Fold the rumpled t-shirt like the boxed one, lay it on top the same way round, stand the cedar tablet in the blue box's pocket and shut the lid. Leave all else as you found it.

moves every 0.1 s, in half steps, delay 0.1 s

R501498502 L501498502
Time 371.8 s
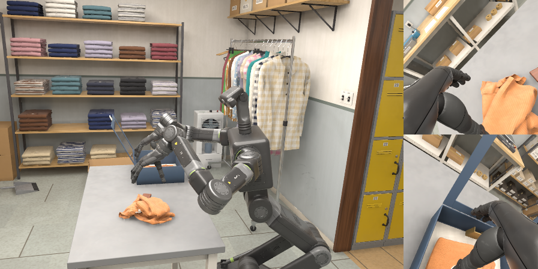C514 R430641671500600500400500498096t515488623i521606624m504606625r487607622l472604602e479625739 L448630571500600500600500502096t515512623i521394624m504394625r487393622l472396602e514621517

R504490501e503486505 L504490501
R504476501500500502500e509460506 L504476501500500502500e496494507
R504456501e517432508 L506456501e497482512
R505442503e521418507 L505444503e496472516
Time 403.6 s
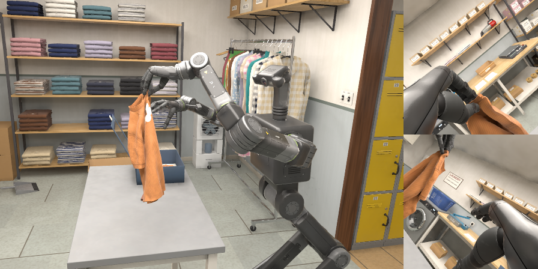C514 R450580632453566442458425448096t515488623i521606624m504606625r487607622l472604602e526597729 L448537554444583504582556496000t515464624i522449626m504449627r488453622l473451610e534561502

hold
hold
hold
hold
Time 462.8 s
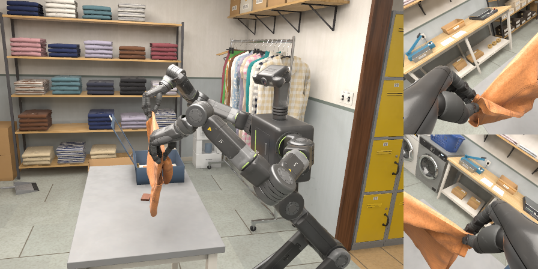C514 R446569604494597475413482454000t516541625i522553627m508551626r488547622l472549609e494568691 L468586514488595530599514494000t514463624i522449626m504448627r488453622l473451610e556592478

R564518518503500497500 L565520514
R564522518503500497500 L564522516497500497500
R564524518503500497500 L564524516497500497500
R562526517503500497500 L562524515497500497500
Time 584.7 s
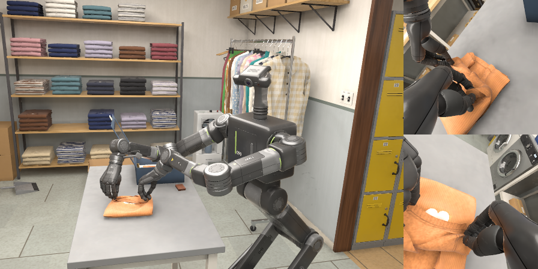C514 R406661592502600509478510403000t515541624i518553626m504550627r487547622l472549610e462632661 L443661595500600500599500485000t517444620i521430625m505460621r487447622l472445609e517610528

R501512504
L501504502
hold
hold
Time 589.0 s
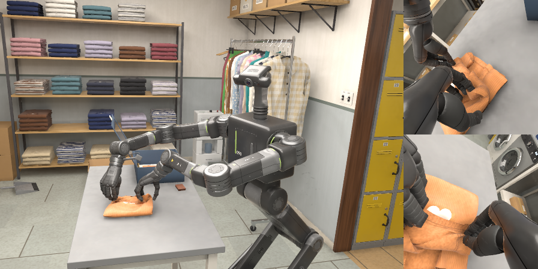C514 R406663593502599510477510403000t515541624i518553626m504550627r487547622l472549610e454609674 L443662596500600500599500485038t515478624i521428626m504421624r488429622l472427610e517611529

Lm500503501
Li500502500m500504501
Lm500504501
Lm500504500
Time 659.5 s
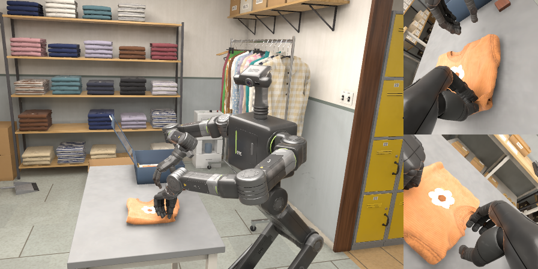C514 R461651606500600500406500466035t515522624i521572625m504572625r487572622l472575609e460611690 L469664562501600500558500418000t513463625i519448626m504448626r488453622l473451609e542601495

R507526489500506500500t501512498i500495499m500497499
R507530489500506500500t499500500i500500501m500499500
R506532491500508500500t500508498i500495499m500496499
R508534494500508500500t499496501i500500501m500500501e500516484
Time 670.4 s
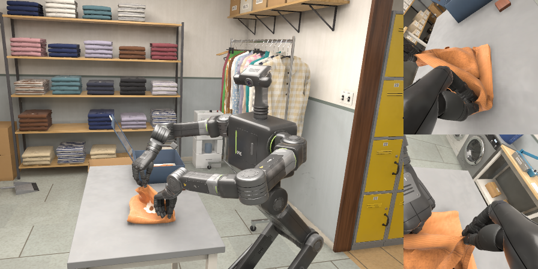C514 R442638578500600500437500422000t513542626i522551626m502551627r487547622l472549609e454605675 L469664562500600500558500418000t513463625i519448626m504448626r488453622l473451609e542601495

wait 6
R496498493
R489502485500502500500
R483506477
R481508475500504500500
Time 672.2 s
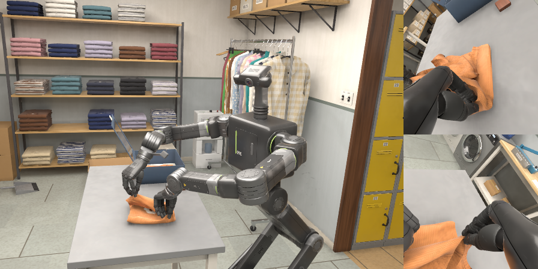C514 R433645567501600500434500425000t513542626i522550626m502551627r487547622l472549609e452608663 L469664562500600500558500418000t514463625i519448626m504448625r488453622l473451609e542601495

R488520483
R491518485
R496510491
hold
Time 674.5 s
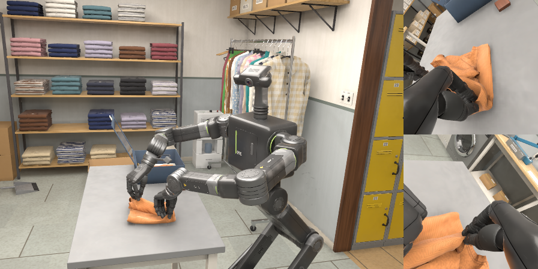C514 R437651572500600499427499431000t513542626i522551626m502551627r487547622l472549609e454611668 L469664562501600500558500418000t514463625i519448626m504448625r488453622l473451609e542601495

R530502538502512499500e503496528
R530500538500514500500
R529502540500514500500
R532502539500514500500
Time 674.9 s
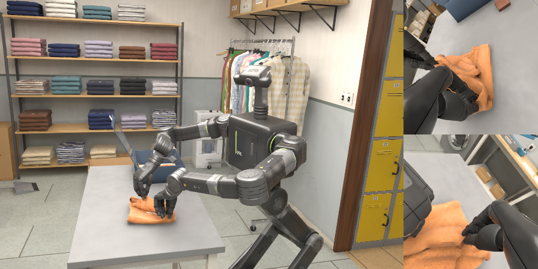C514 R442652580500600500422500438000t513542626i522551626m502551627r487547622l472549609e455611673 L469664562501600500558500418000t514463625i519448626m504448625r488453622l473451609e542601495

R531502541502514500500
R534504539500514500500
R532504539500514500500
R532506537500514500500
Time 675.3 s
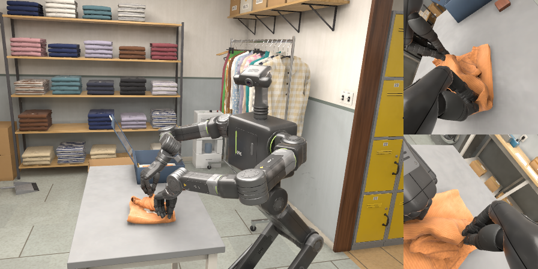C514 R448653587500600500416499445000t513542626i522551626m502551627r487547622l472549609e456612679 L469664562501600500558500418000t514463625i519448626m504448625r488453622l473451609e542601495

R531506534502516499500
R529508532500516498500
R529510532500516500500
R527512531500516500500e505502514
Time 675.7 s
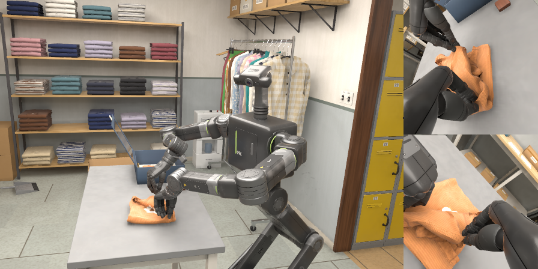C514 R453654594500600500411500454000t513542626i522551626m502551627r487547622l472549609e458614682 L469664562501600500558500418000t514463625i519448626m504448625r488453622l473451609e542601495

R528512530502514500500
R526514527502514500500
R527514525500514500500
R523514524500514500500
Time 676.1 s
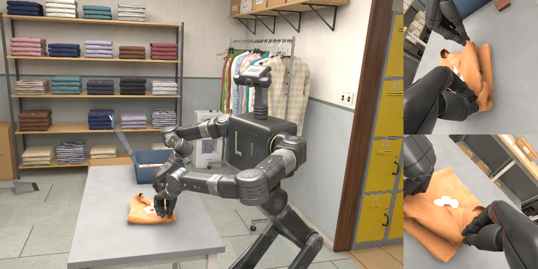C514 R458657600500600500407500463000t513541626i522551626m502551627r487547622l472549609e459614685 L469664562501600500558500418000t514463625i519448626m504448625r488453622l473451609e542601495

R519510521500510500500
R513506514502506500500
hold
hold
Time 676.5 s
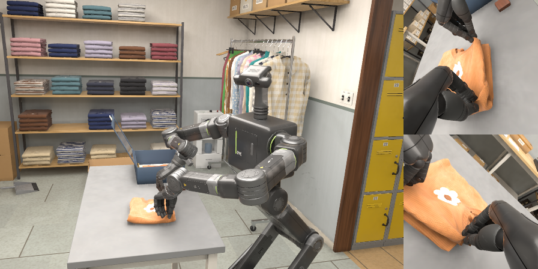C514 R461659603500600500405500469000t513541626i522551626m502551627r487547622l472549609e460616686 L469664562500600500558500418000t514463625i519448626m504448625r488453622l473451609e542601495

R502498499
hold
hold
R506502501
R507506504500502500500
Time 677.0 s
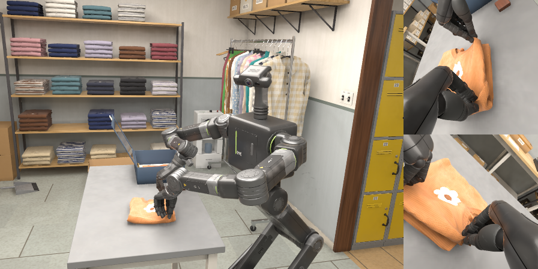C514 R461659603500600500405500469000t513541626i522551626m502551627r487547622l472549609e460617686 L469664562501600500558500418000t514463625i519448626m504448625r488453622l473451609e542601495

R509508506
R509508506500502500500
R511508507500502500500
R511510505
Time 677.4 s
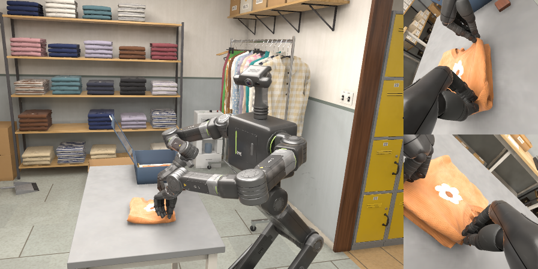C514 R462661604500600500405500470000t513541626i522551626m502551627r487547622l472549609e461617686 L469664562500600500558500418000t514463625i519448626m504448625r488453622l473451609e542601495

R511508505500502500500
R509506504500502500500
R507504504
hold
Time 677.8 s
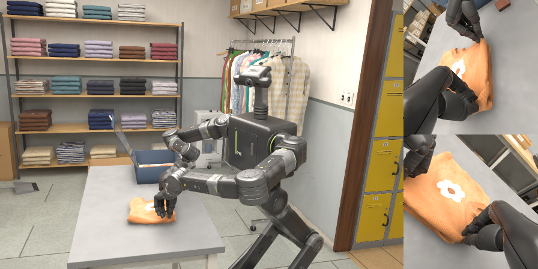C514 R464663605500600500404500471000t513541626i522551626m502551627r487547622l472549609e462619687 L469664562501600500558500418000t514463625i519448626m504448625r488453622l473451609e542601495

hold
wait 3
Rt505529488i497485493m502492495r500502500l499502500
R500496500t503510495i498499498m501503497r499512501l499508501
Rt502489499i499513501m501513500r500516500l499519501
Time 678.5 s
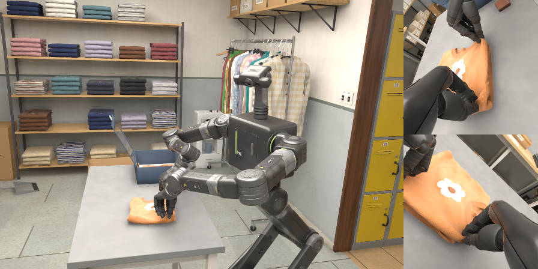C514 R464663605500600500404500471000t513542625i523552626m502552627r487548622l472550609e462619687 L469664562501600500558500418000t514463625i519448626m504448625r488453622l473451609e542601495

Rt502482499i499517500m501515499r500516500l500520500
Rt502479500i499516499m501515500r501508499l501513499
Rt500489500i499508499m501507499r500507499l501506499
R504492501t500497500i500502499
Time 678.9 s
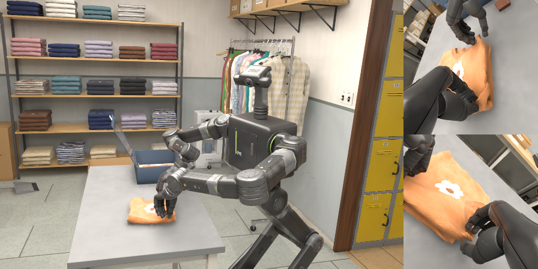C514 R464663605500600500404500471029t515525624i521569626m504568625r488565622l472570609e462619687 L469664562501600500558500418000t514463625i519448626m504448625r488453622l473451609e542601495

R503486503i500499500
R503480505
R501476504
R499474504
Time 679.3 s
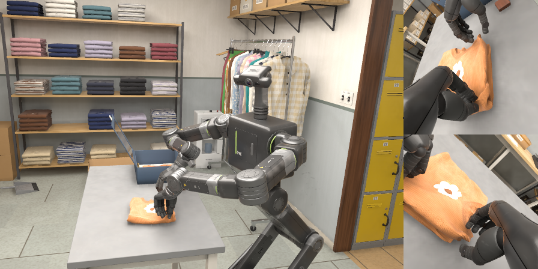C514 R464661606500600500404500471030t515524624i521569625m504569625r487569621l472572609e462618687 L469664562501600500558500418000t514463625i519448626m504448625r488453622l473451609e542601495

R499474506500498500500
R498474508500496502500
R498474510500494500500
R494476509500492500500
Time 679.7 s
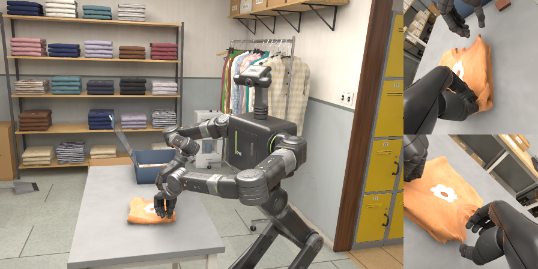C514 R463656607500600500405500470030t515524624i521569625m504569625r487569621l472572609e461616689 L469664562501600500558500418000t514463625i519448626m504448625r488453622l473451609e542601495

R492476508500492500500
R492476508500492500500
R494478507500494500500
R494480509500494500500
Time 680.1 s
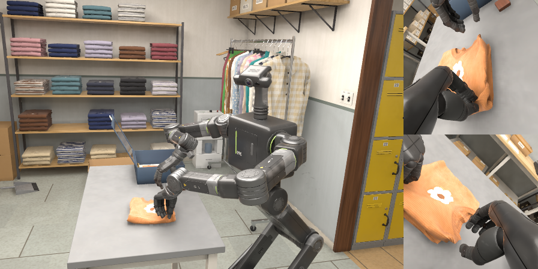C514 R461652609500600500406500465030t515524624i521569625m504569625r487569621l472572609e462612693 L469664562501600500558500418000t514463625i519448626m504448625r488453622l473451609e542601495

R494482507
R497488505500496500500
hold
hold
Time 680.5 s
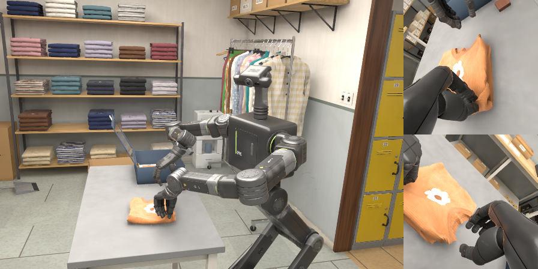C514 R460650610500600500407500462030t515524624i521569625m504569625r487569621l472572609e463609696 L469664562501600500558500418000t514463625i519448626m504448625r488453622l473451609e542601495

R502498499
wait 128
R495496497500492500500t500497500i500503500m500503500r500504500l500503500e502488509 Lt505468486i500518492m501508496r500499500l500499500
R489492495500486502500 Lt503482492i501507497m500499498r499492501l498493501
R483490494500480502500 Lt502503498i502490500m500487500r499482501l498484501
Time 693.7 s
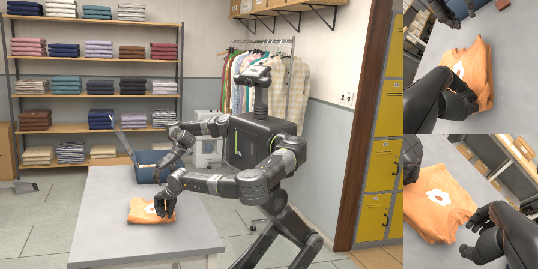C514 R459649610500600500409500459032t515523624i521571625m504570625r487571621l472573609e463609696 L469664562501600500558500418000t514463625i520448626m505448626r488452622l473450609e542601495

R481490493500478500500 Lt501515499i500486499m499482500r500479500l499480500
R480492491500476500500 Lt501519500i500480499m500483500r501486499l501482499
R480492491500474500500 Lt500515501i500486500m500490500r501491499l502492499
R478492488500472502500 Lt500505500i500493500m500497500l501495499
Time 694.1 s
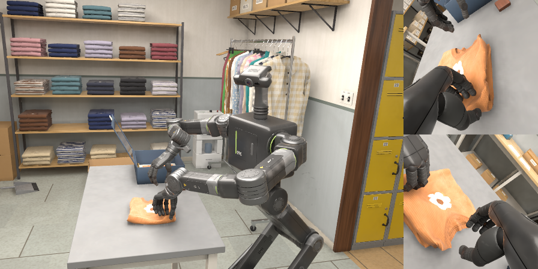C514 R455648608500600500416500446035t515522624i521572625m504572625r487573621l472574609e464606700 L469664562501600500558500418032t515476624i521431625m504429625r488431622l472428610e542601495

R476492488498472501500 Li500499500r500497500
R479494486498470500500 L502494499l500498500
R479496486500470500500 L502488499
R477496486500470500500 L502484499
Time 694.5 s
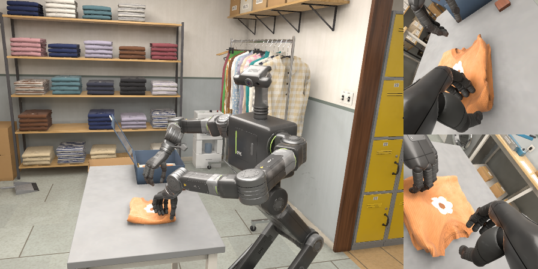C514 R450647606500600500428500431035t515522624i521572625m504572625r487573621l472574609e466604702 L469664562501600500558500418036t515479624i521428625m504428625r488428622l472426609e542601495

R475496484500468502500 L502484500
R475496484500468502500 L504482501
R478496482500468502500 L504482501
R478498482500468500500 L504480499
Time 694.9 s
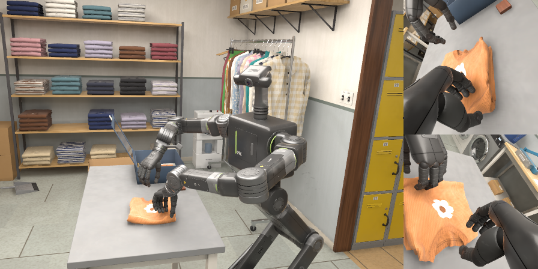C514 R445647603500600500444500417035t515522624i521572625m504572625r487573621l472574609e465603702 L469661562501600500558500418036t515479624i521428625m504428625r488428622l472425609e542600495

R478500480500468500500 L502482499
R478502480500468500500 L502480499
R479504478500468500500 L502482500
R479506478500468500500e487500478 L501482502500502500500
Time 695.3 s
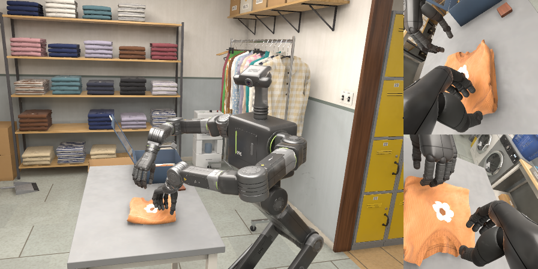C514 R440648599500600500463500407035t515522624i521572625m504572625r487573621l472574609e464604699 L469658562501600500558500418036t515479624i521428625m504428625r488428622l472425609e542598495

R479508476500468502500 L501482504500504500500
R481510477500470502500 L502482507
R483512477500470500500 L502484509500504502500
R485512478500472500500 L501484511
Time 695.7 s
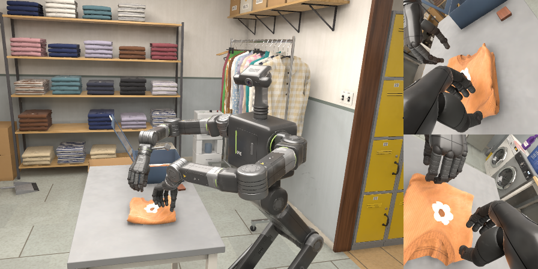C514 R436650595500600500483500401035t515522624i521572625m504572625r487573621l472574609e461605694 L469655563501600500556500417036t515479624i521428625m504428625r488428622l472425609e542597495

R484510480500474502500 L501486511
R484510480500476502500 L503486513502502500500
R486512480500476500500 L503486513502504500500
R488512481500478500500 L501488511
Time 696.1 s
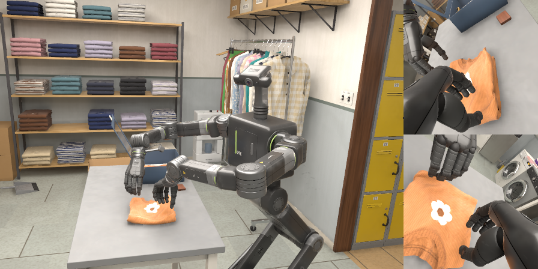C514 R432652591500600500500500400035t515522624i521572625m504572625r487573621l472574609e459607688 L469652565500600500555500416036t515479624i521428625m504428625r488428622l472425609e541596495

R490510481500480500500 L502490509500502500500
R495506488
R499502496500494500500
hold
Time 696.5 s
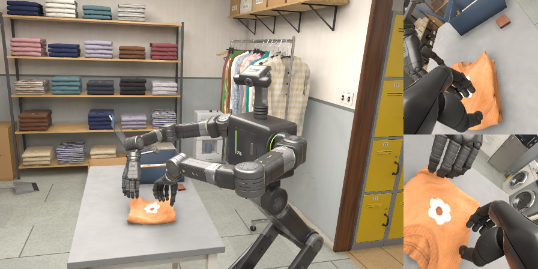C514 R430655588500600499511499401035t515522624i521572625m504572625r487573621l472574609e457609682 L468651567500600500554500416036t515479624i521428625m504428625r488428622l472425609e540595496

hold
hold
R504500499 L499498514e490492508
R506504499501500502500 L497498528500502500500
R506508499 L496498542
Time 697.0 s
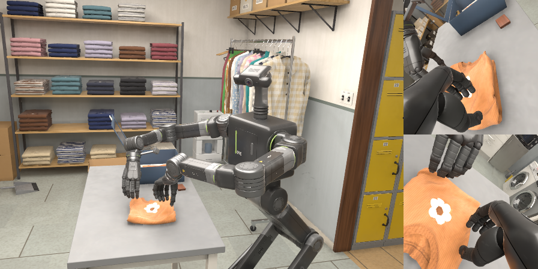C514 R431655588500600499512499401035t515522624i521572625m504572625r487573621l472574609e457609682 L468651567500600500554500416036t515479624i521428625m504428625r488428622l472425609e539595496

R504510501 L495500544500504500500
R502510500 L495502544
R502510500 L495502544
R502512499 L495502544500502502500
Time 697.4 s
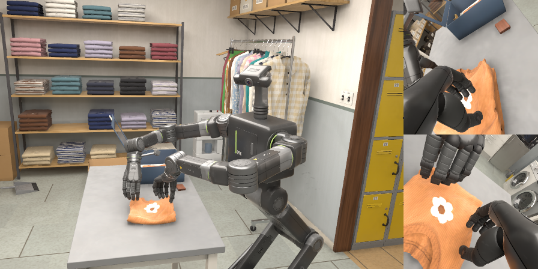C514 R431657588499600500512500401035t515522624i521572625m504572625r487573621l472574609e457610682 L467651575500600500552500415036t515479624i521428625m504428625r488428622l472425609e534595501

R502512499 L495504544500504502500
R502512499 L496506542
R502512499 L496508540500504500500e475500527
R504514501 L497510536
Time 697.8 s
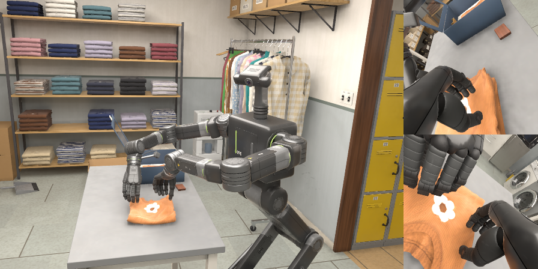C514 R431660588499600500512500401035t515522624i521572625m504572625r487573621l472574609e457611682 L466653584500600500550500414036t515479624i521428625m504428625r488428622l472425609e529595506

R504512501 L496514534
R502510500 L496522532
R502510499 L497532528
R502512499 L500536516
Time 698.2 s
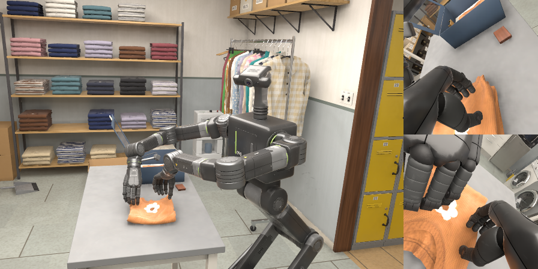C514 R431662588499600500512500401035t515522624i521572625m504572625r487573621l472574609e458612682 L464656591500600500549500413036t515479624i521428625m504428625r488428622l472425609e525596511

R502510499 L500536508
R502510499 L502532500
R502508499 L502528500
L504518499
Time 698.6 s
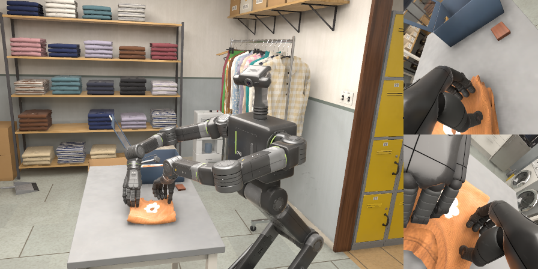C514 R431665588499600500512500401035t515522624i521572625m504572625r487573621l472574609e458613682 L464663593500600500549500413036t515479624i521428625m504428625r488428622l472425609e524601513

hold
L502500499
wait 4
R502502499 L502502500
R502504499 L502504500
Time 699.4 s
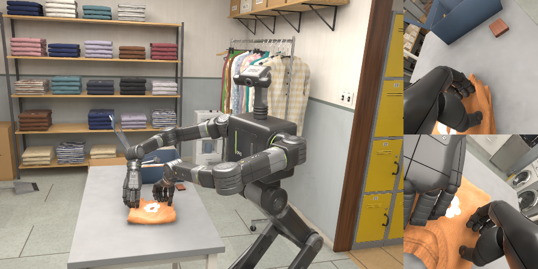C514 R431666588499600500512500401035t515522624i521572625m504572625r487573621l472574609e458614682 L464665593500600500549500413036t515479624i521428625m504428625r488428622l472425609e524602513

R502506500 L502506499
R502506500 L502504499
R502506500 L502506499
R502506499
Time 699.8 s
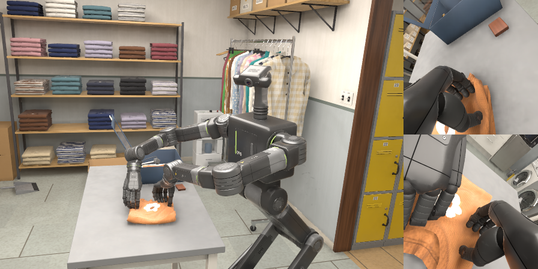C514 R431667588499600500512500401035t515522624i521572625m504572625r487573621l472574609e458614682 L464667593500600500549500413036t515479624i521428625m504428625r488428622l472425609e524603514

hold
L502502499
R502504500m500501501
L502504499t500499500
hold
Rt500501500
hold
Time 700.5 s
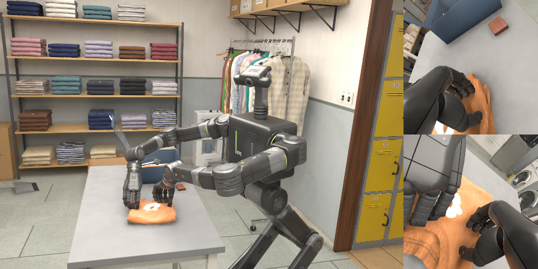C514 R431667588499600500512500401035t515522624i521572625m504572625r487573621l472574609e458615681 L464667593499600500549500413035t515478624i521428625m504428625r488428622l472425609e524604514

Li500501500
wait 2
R502506500t500505500i500495500m500495500r500496500l500495500 Lt500495500i500505500m500504500r500505500l500505500
L504504499
Rt500505500i500495500m500495500r500496500l501495500 Li500505500m500504500r500505500l500505500
Rt500505500i500495500m500495500r500496500l501495500 Lt500496500i500505500m500504501r500506500l500505500
Rt500505500i500495500m500495500r500496500l500495500 L502504499t500495500i500505500m500504501l500505500
